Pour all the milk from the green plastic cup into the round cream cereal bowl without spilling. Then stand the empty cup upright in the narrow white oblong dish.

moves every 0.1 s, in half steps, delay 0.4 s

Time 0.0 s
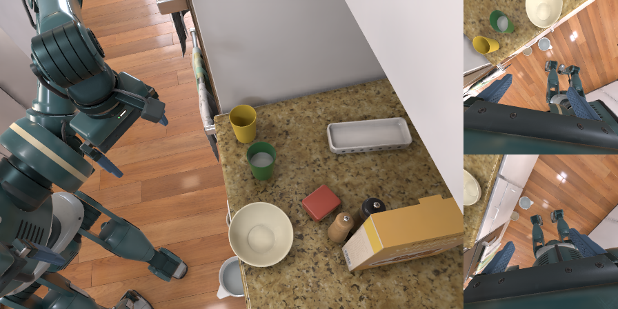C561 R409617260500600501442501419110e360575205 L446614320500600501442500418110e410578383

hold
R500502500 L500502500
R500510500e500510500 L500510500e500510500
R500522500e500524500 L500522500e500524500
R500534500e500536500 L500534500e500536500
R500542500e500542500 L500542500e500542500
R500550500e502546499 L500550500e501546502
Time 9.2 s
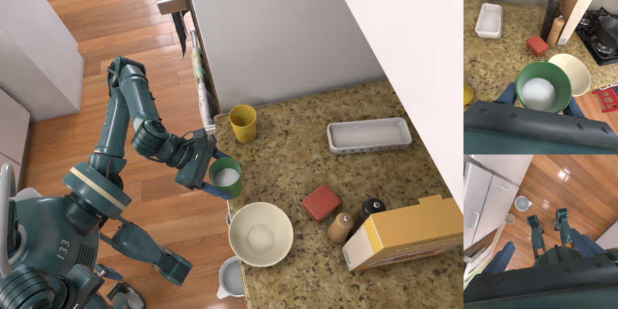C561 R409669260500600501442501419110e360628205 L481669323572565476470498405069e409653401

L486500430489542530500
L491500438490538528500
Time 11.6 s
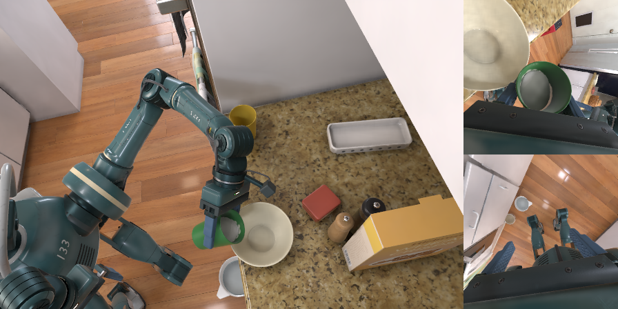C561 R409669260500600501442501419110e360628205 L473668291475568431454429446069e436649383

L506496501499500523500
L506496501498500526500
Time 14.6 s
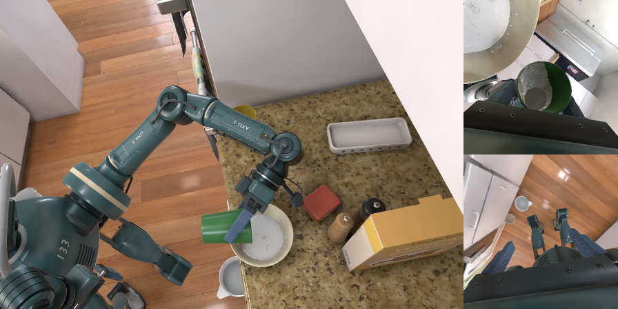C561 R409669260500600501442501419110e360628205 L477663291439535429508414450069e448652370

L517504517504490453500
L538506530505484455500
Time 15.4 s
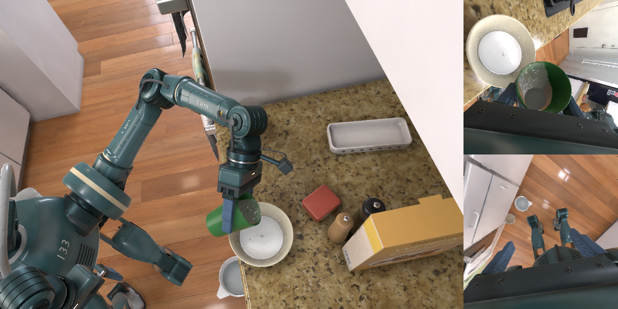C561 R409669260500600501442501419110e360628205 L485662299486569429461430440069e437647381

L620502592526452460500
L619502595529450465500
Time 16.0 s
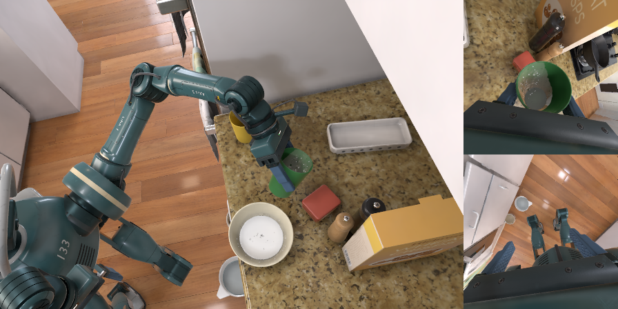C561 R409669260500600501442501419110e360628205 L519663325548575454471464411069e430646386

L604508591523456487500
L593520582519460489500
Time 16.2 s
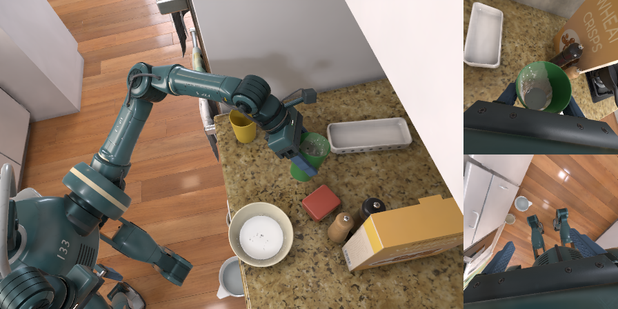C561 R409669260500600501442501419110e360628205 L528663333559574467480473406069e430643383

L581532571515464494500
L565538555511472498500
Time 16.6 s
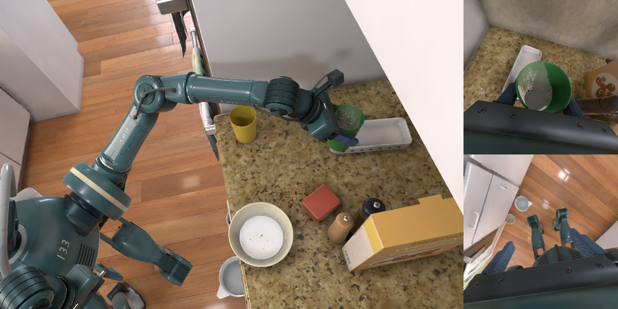C561 R409669260500600501442501419110e360628205 L553665355574567506513494401069e438639370

L520522515500492500500
hold
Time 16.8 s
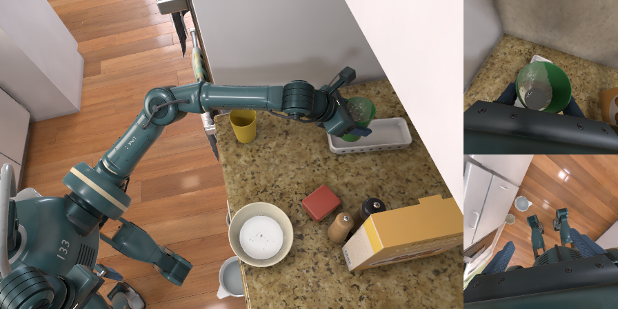C561 R409669260500600501442501419110e360628205 L561668362573566518525499403069e445641363

L501504502500498500500
hold
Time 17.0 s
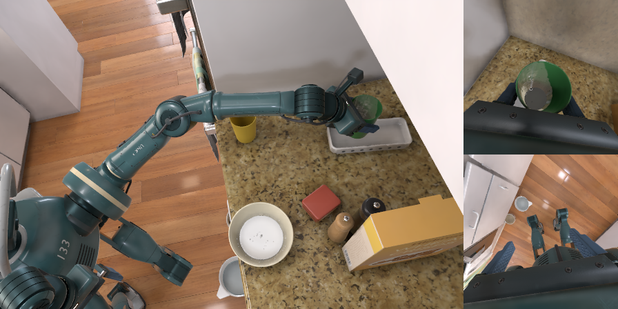C561 R409669260500600501442501419110e360628205 L565672366572565524531501405069e450645358

L500500500
hold
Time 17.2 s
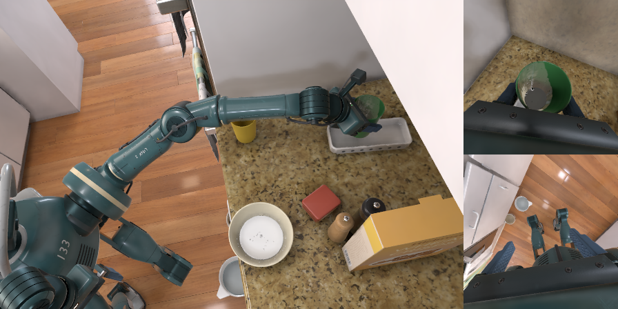C561 R409669260500600501442501419110e360628205 L567674367572565525533501406069e453648356

L499500498
L501508497
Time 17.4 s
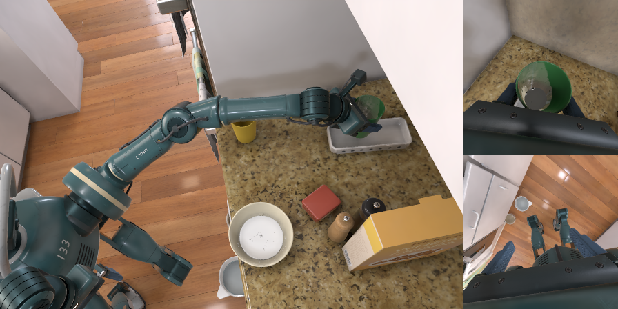C561 R409669260500600501442501419110e360628205 L567674367572565526533501406069e453649355

L499516496499500498500
L499528496
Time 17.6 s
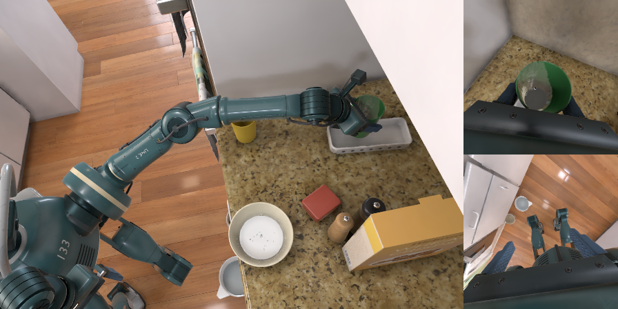C561 R409669260500600501442501419110e360628205 L567674367572565526534501406069e453649355

L501536497
L502538499
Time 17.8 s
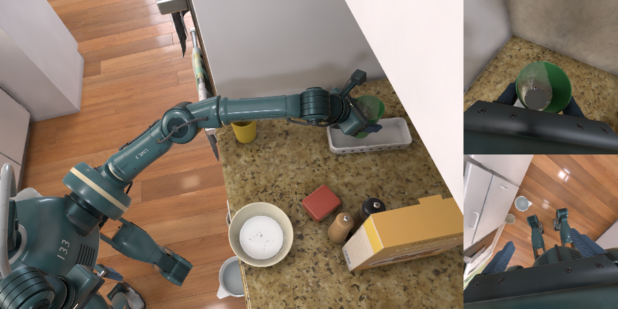C561 R409669260500600501442501419110e360628205 L567674367572565526533501406069e453649355

L500534500
L499522498
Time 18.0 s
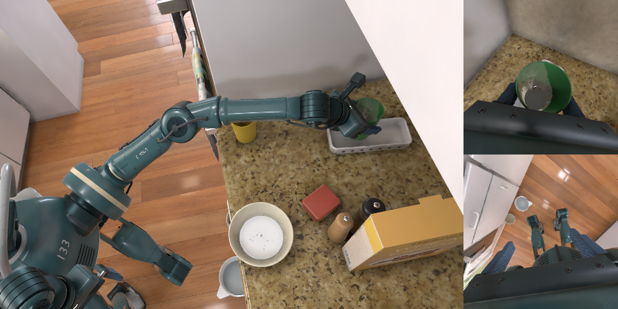C561 R409669260500600501442501419110e360628205 L567676366572564526534500406069e453648356

L500512500
L500504500
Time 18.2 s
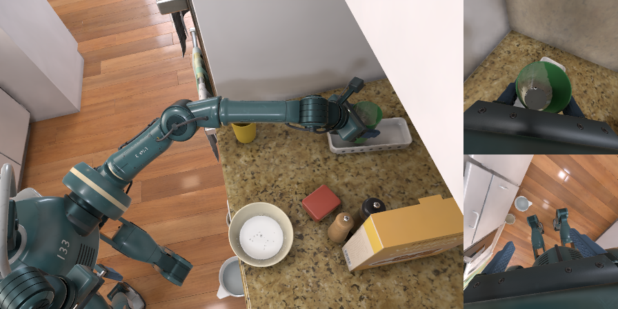C561 R409669260500600501442501419110e360628205 L567680366572564526534500406069e452648357

L500504500
hold
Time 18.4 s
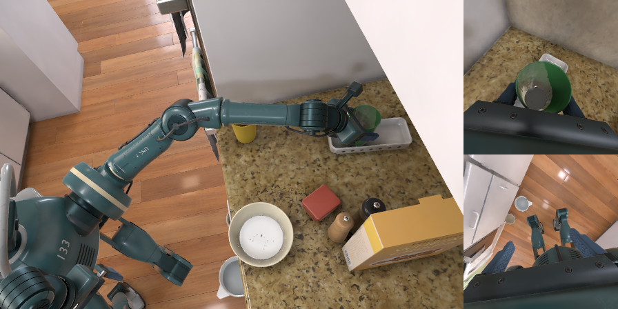C561 R409669260500600501442501419110e360628205 L567683366572564526534500406069e452649358

hold
L500504500500500500512
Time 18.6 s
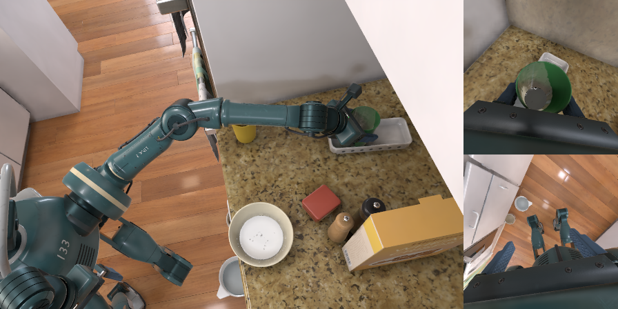C561 R409669260500600501442501419110e360628205 L567684366572564526534500406069e452649358

hold
hold
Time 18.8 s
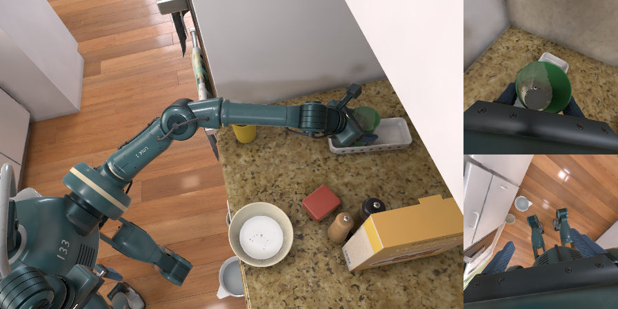C561 R409669260500600501442501419110e360628205 L567684366572564526533500406069e452649358

hold
L497496499500500500519
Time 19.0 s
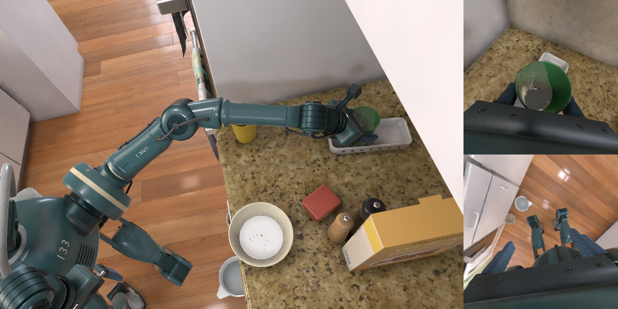C561 R409669260500600501442501419110e360628205 L567684366572564526533500406069e452649358

L493494497
L484484494
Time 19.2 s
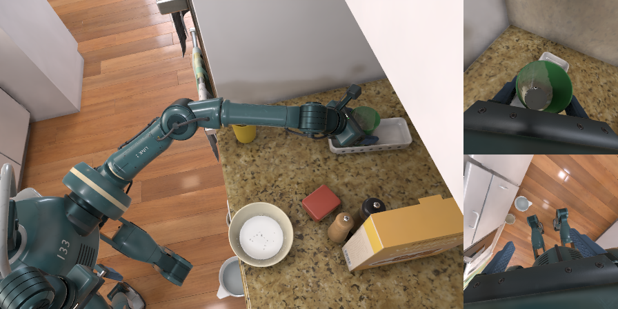C561 R409669260500600501442501419110e360628205 L567685366572564526533500406081e452649358

L474472491
L464458486500500500510
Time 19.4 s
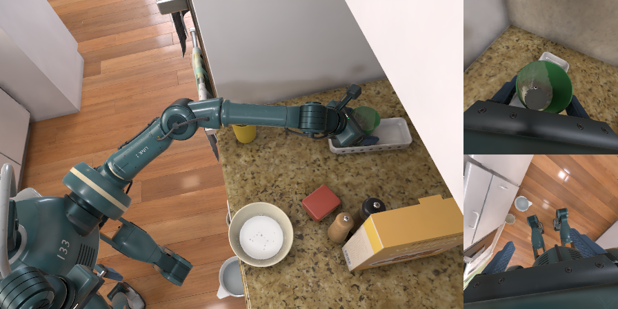C561 R409669260500600501442501419110e360628205 L567685366572564526533500406085e452649358

L455446485
L451432482
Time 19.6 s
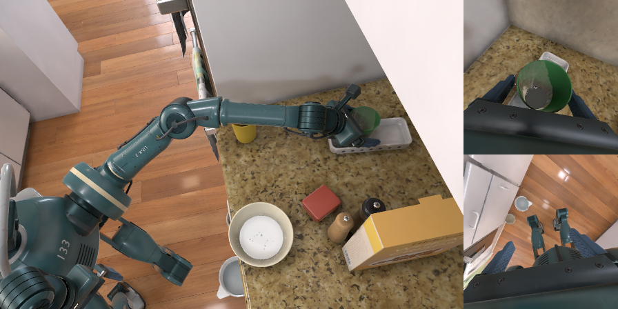C561 R409669260500600501442501419110e360628205 L567684366572564526533500406098e452648358

L451422482
L454422483e465472517
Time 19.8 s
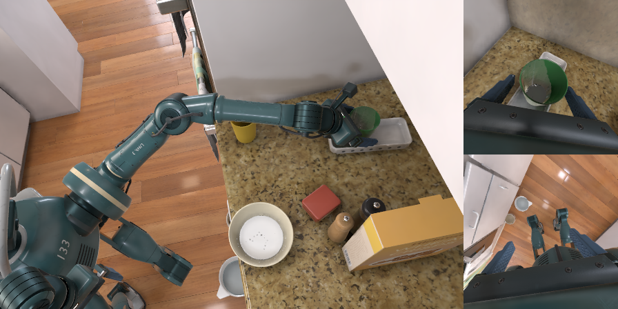C561 R409669260500600501442501419110e360628205 L563680365572564526533500406104e449645359

L459426487e471482518
L470442492e482490513
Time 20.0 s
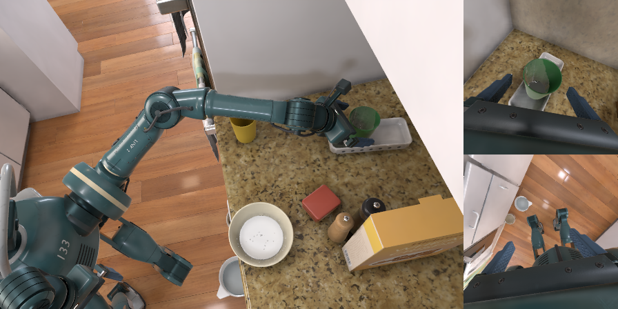C561 R409669260500600501442501419110e360628205 L558674363573564526534500406110e445641361

L481460494e490496507
L489478495
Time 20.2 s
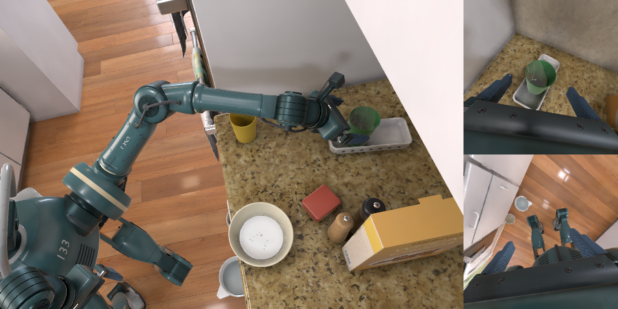C561 R409669260500600501442501419110e360628205 L553666361573564526534500406110e441636362

hold
hold
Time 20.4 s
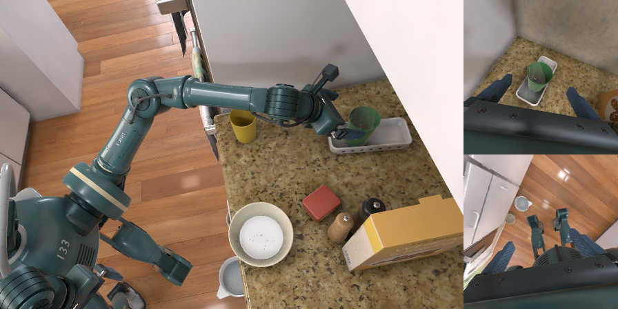C561 R409669260500600501442501419110e360628205 L549658360572564526534500406110e438634364

hold
hold
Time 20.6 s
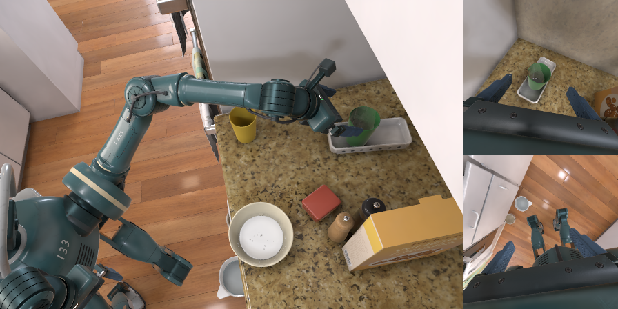C561 R409669260500600501442501419110e360628205 L547655359572564526534500406110e436633365

hold
hold
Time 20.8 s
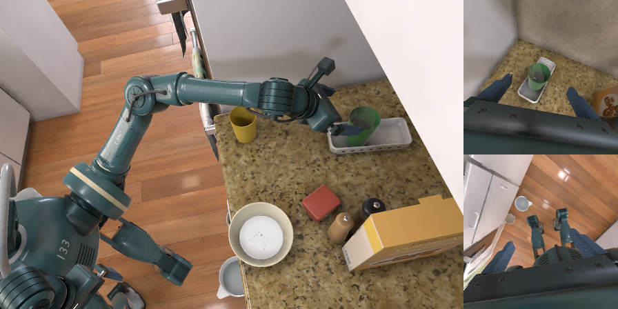C561 R409669260500600501442501419110e360628205 L547654359572564526534500406110e436633365

hold
hold
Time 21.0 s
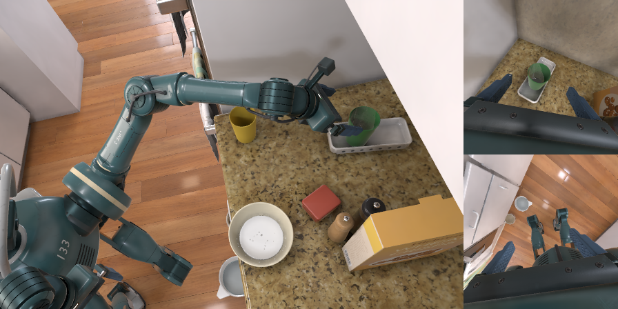C561 R409669260500600501442501419110e360628205 L547654359572564526534500406110e436633365

hold
hold
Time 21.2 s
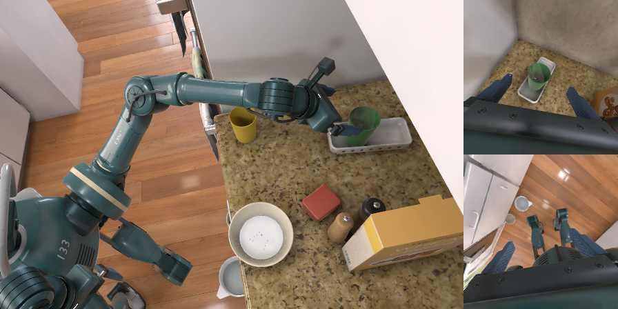C561 R409669260500600501442501419110e360628205 L547654359572564526534500406110e436633365

hold
hold
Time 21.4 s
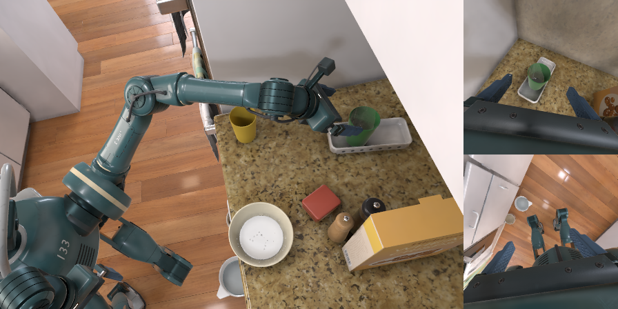C561 R409669260500600501442501419110e360628205 L547654359572564526534500406110e436633365

hold
hold
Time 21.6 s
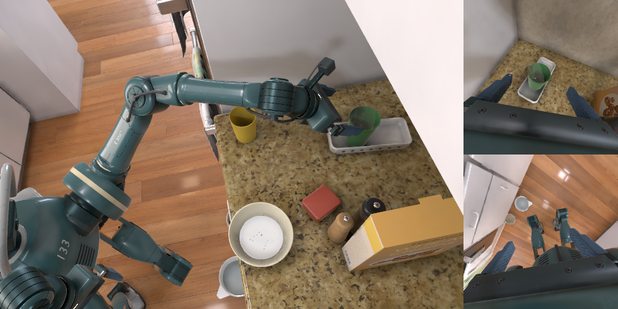C561 R409669260500600501442501419110e360628205 L547654359572564526534500406110e436633365

hold
hold
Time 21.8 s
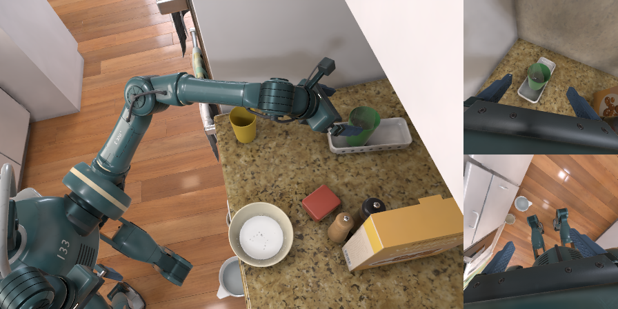C561 R409669260500600501442501419110e360628205 L547654359572564526534500406110e436633365

hold
hold
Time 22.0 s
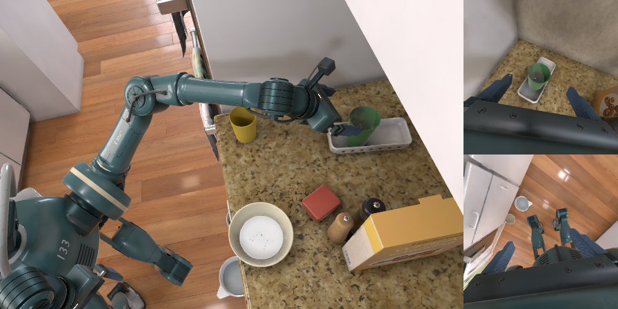C561 R409669260500600501442501419110e360628205 L547654359572564526534500406110e436633365

done
